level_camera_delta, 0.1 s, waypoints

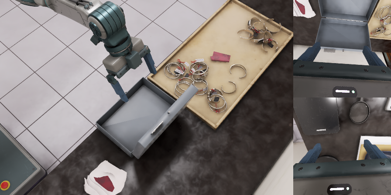R -471 858 -235, 0 100 0, 67 0 74, 110. L -17 742 445, 35 89 -30, 65 0 76, 110. Camera 1029, 1 88 47, 100 -1 0

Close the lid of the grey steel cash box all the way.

R500500500500500500500 L505510450498500498500
